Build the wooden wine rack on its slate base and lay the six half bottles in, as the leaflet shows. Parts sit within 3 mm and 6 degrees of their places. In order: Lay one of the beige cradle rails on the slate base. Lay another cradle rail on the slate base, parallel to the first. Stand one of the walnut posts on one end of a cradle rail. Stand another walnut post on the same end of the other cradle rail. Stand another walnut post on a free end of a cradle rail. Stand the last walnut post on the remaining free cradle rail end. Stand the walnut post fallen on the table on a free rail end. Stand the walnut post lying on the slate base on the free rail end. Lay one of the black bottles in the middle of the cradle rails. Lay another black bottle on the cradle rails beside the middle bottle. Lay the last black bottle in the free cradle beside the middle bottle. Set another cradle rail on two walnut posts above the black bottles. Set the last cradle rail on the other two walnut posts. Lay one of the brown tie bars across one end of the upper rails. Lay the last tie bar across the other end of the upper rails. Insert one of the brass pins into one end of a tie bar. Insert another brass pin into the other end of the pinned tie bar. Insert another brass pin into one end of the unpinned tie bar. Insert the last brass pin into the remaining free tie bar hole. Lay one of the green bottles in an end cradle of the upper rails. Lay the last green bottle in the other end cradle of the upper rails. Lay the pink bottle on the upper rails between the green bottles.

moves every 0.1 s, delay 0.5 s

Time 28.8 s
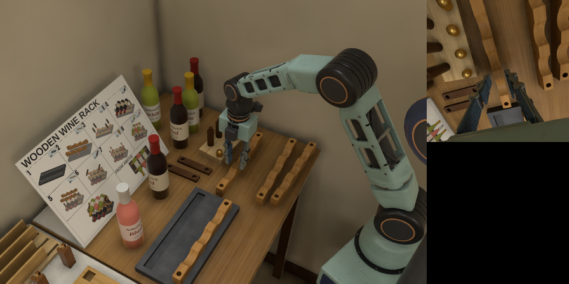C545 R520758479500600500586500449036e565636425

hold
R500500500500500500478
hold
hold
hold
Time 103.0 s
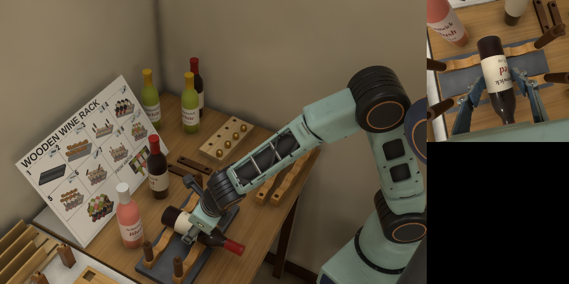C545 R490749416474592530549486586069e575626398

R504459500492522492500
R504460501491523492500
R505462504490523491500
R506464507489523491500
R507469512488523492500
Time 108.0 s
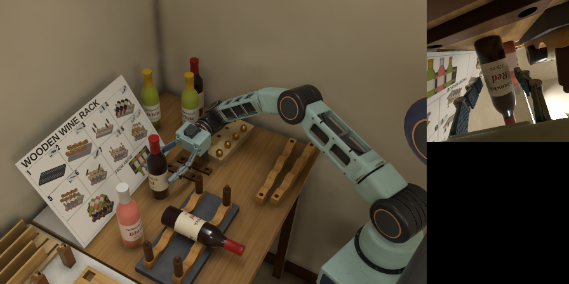C545 R464748463439510421579499439069e559689469

R500496500
R500489500
R500477500
R500468500e500480494
R500465500
R501466499
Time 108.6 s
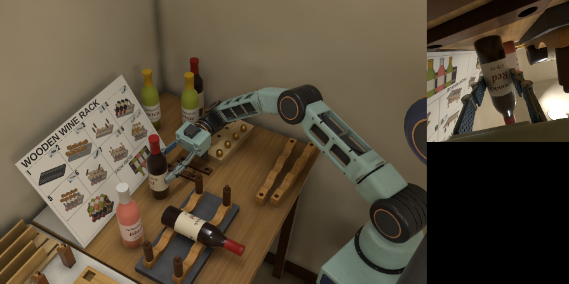C545 R464748463439510421579499439057e559689469

R501474499
R500484500
hold
R500497500
hold
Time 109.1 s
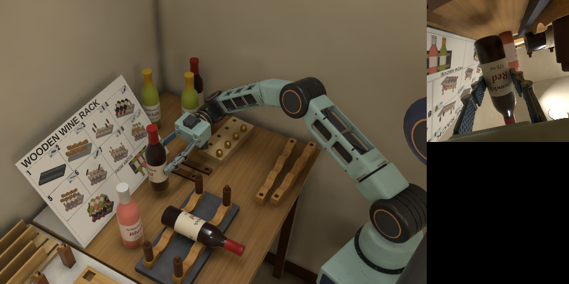C545 R464735463439511421579499439057e560678467

hold
R501493500501498500500
R501487499503497498500
R502477495507494497500
R504471489511491496500
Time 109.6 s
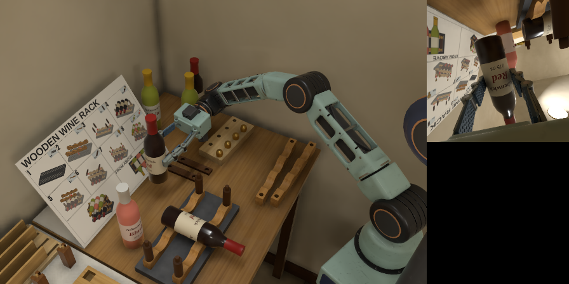C545 R464729463440510421579499439057e561676466

R506471480515488495500
R508474472518486495500
R508481467519484495500
R509488466519483496500
R509495466520482498500
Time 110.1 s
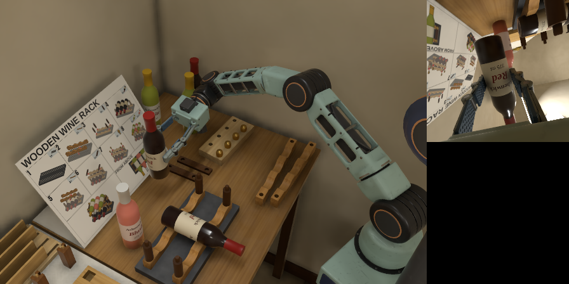C545 R465721461448522418585501447057e559671462

R509498466520482499500
R509501468519482500500
R508502470520481502500
R508503470519481503500
R508504470519481503500
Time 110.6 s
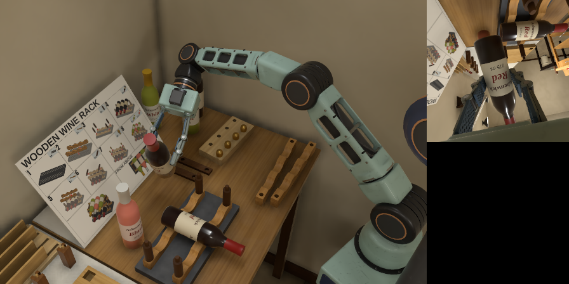C545 R470713443477557422597509478057e555656446

R508506472518481504500
R507507472518480505500
R507509473517480506500
R507511473516480506500
R507515474516480506500
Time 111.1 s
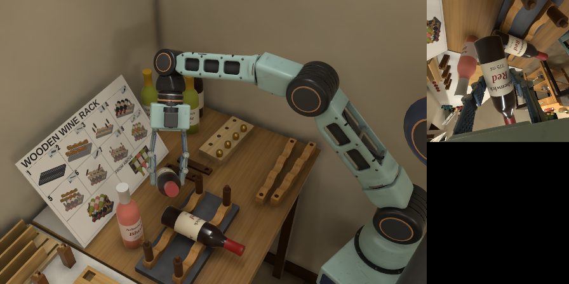C545 R474716426498584445598513517057e554644427

R506518475516479507500
R505523478515479508500
R504527482513480507500
R503528487511482506500
R501525492509486505500
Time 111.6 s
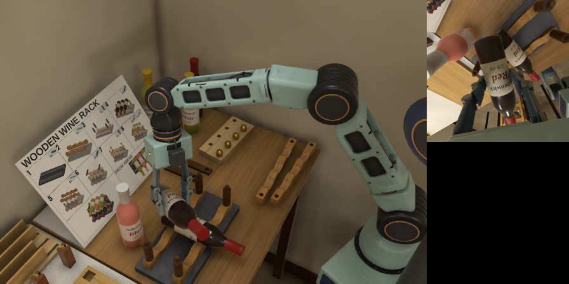C545 R478723411503597477581511557057e560634410

R501518496506490504500
R501511499503494502500
R501504500
hold
R501497500500500500500
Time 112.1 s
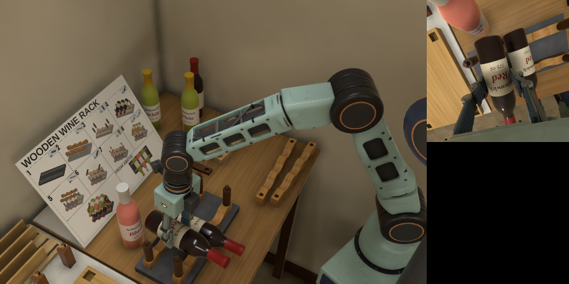C545 R480739402492600502555503584057e565631401

hold
R500498500
R500502500
R500505500
R501508500
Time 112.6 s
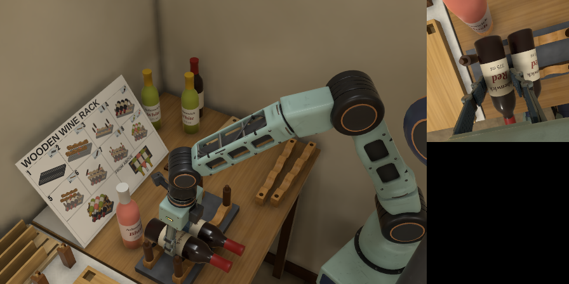C545 R480743402490599504550501587057e564631401

R500508500
R500508500
R501507500
R501506500
R500504500
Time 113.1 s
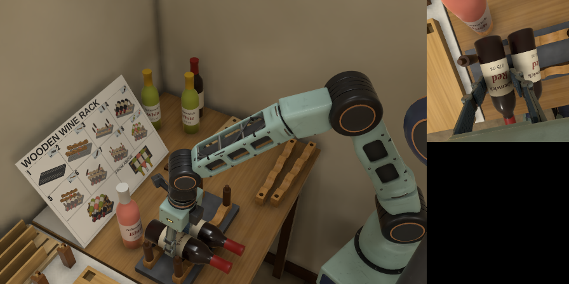C545 R480745402490599504550501587057e563632401

R500503500500500499500
R501501500
hold
R501500500
hold
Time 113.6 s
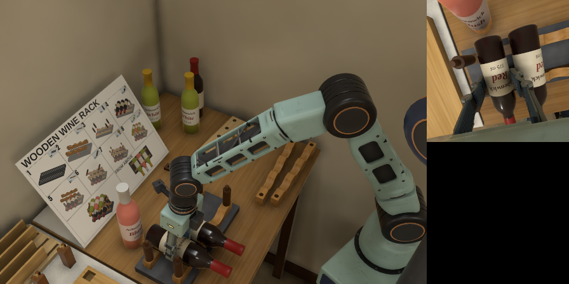C545 R480750402490599504550501587057e561633401

hold
R500498500
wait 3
R500500500500500500510
R500500500500500500505
hold
hold
R501498501
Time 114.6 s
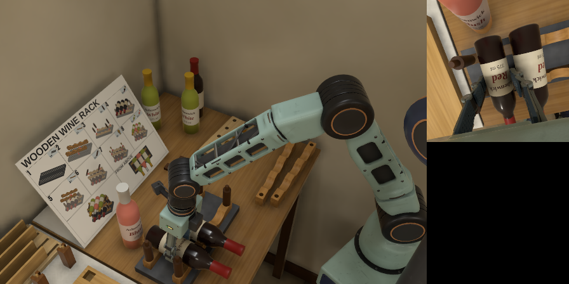C545 R480751402491599504550501587057e560633401

R502494500
R503488500
R502483499
R502479502501499500500
R502478509503496498500
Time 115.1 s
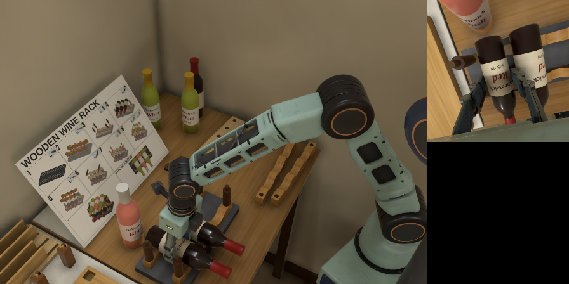C545 R480750402491599504550501587062e560633401

R501479521506492496500
R500484535509487494500
R499487544511484492500
R499490547513483490500
R499492546513482489500
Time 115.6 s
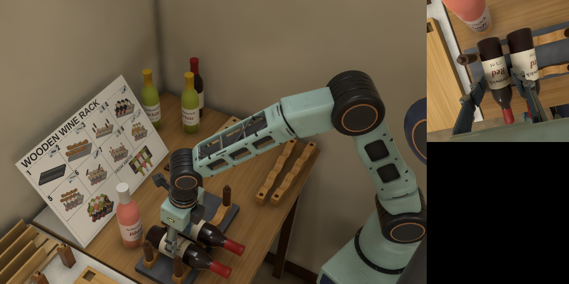C545 R481741403491599506547499588062e565631401

R499492547514481488500
R499492546514481487500
R499493542513482486500
R498493542513482485500
R499493541513483485500
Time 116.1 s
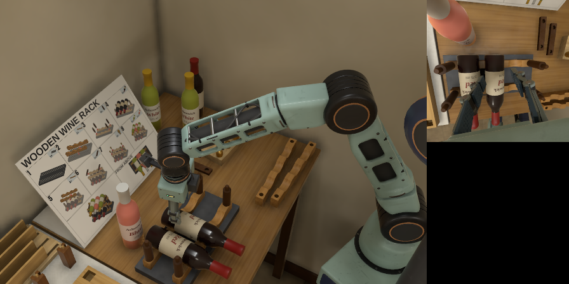C545 R480734426502597525517475595062e561633404

R499493541514483484500
R499494540513484483500
R499495540513485482500
R499496541513485482500
R500497541512485481500
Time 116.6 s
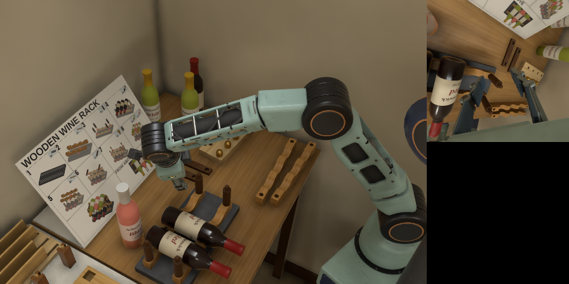C545 R480730450513585551475454585062e552639406

R501499542512486481500
R501502542512487481500
R501504543512487480500
R502505544512488480500
R503508544512490480500
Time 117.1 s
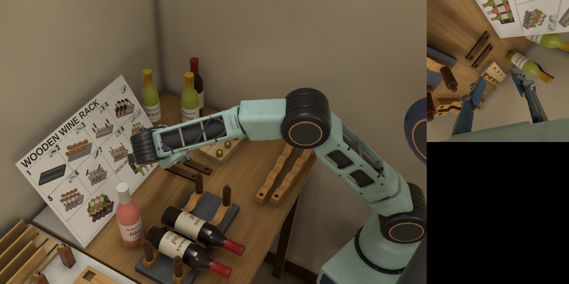C545 R479727473521564574436452560062e544647407

R504511545512491480500
R504515546512491480500
R505517544510492482500
R505517538508494486500
R504515530507495489500
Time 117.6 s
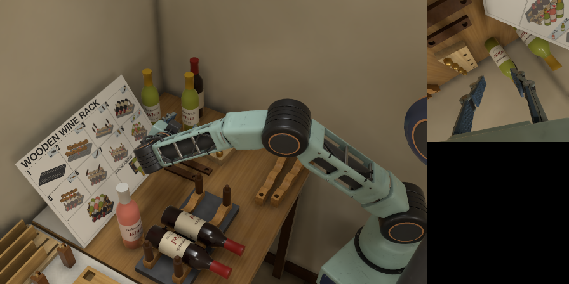C545 R480730497522538590410472533062e536658411

R503511521505497493500
R502507511502498497500
R501503504
R501501501500500500500
R500500500
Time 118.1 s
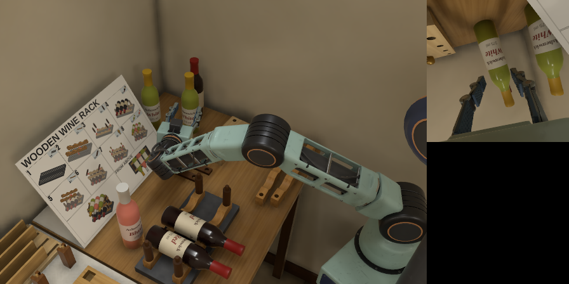C545 R482738519518514597402498518062e529672417

hold
R500501501500500500518
R501503506
R502507514
R504512524
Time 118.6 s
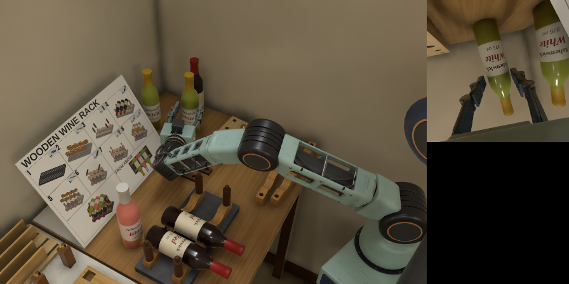C545 R483740522517512598401500517062e528675418

R506517532
R507517538
R507514538
R506508530
R504503522
R502501514
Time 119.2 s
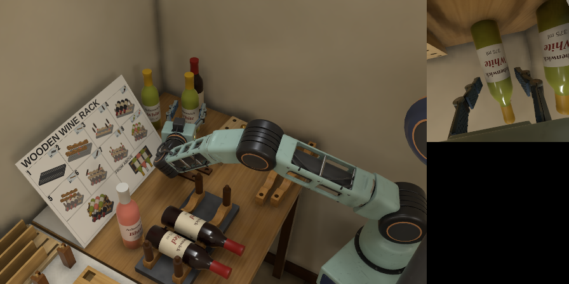C545 R484744530517512598401500517080e527681423

R501501508
R500500504
hold
hold
hold
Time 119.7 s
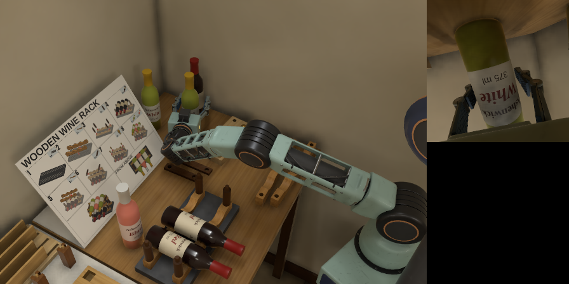C545 R487749546517512598402500517080e528688432

R500500499500500500466
hold
hold
hold
hold
hold
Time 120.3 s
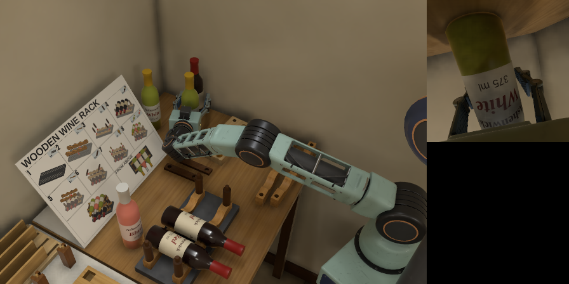C545 R487749548517512598401500517080e529689433

R500498500
R500494500
R500486500
R500473500
R501465500
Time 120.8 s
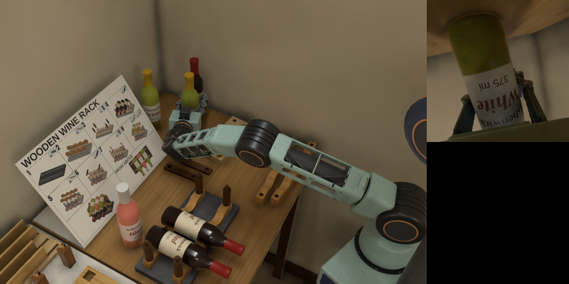C545 R487749548517512598401500517057e529689433

R501464500
R500468499502500500500
R500477499
R500487499
R500494500
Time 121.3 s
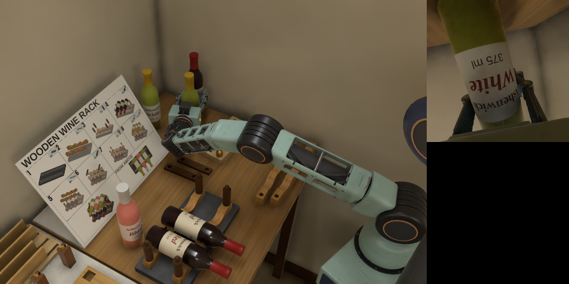C545 R487739548517513598401500517057e530682432

hold
hold
hold
hold
R501498499
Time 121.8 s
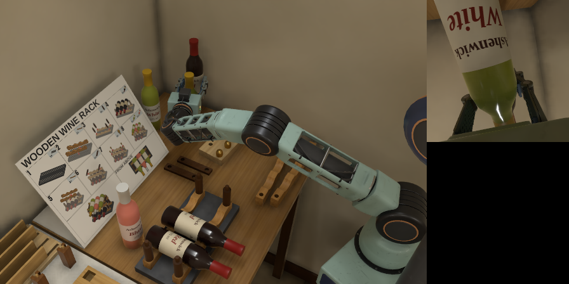C545 R487731548517512598401500517057e532676430

hold
R500497499
hold
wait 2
R501492499
R501484499
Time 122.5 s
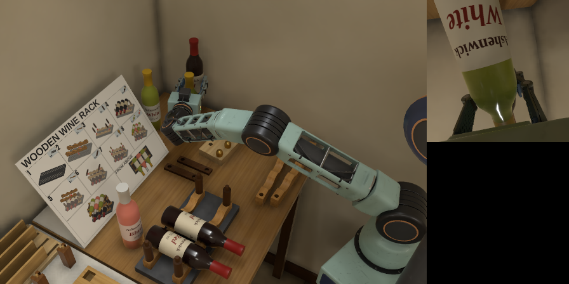C545 R487731548517512598401500517057e532676430

R501470499
R501459499
R501446498
R501438496
R502437490501501501500e519468493
R503439482500502503500e520468490
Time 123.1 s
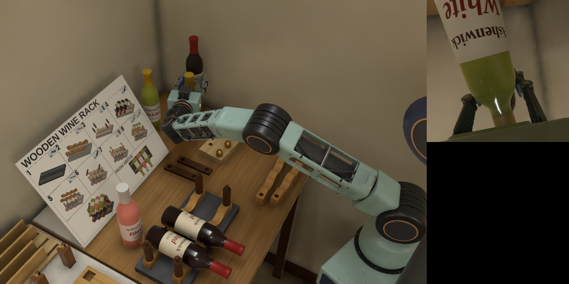C545 R487726548517512598401500517057e534672429

R504447470496503508500
R504457459493505513500
R505472450492507516500
R505485446491508518500
R505496444490508519500
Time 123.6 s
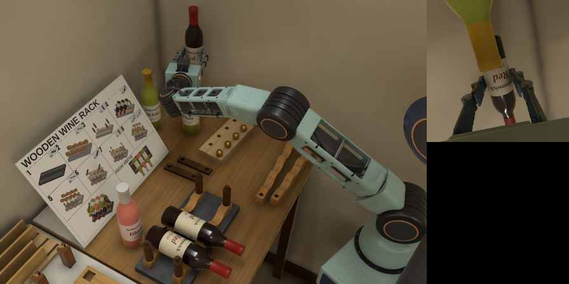C545 R487696544517512598402499517057e543655425

R506502446490509518500
R505507447489511519500
R504509447489512519500
R504509448489512519500
R504509449489513519500
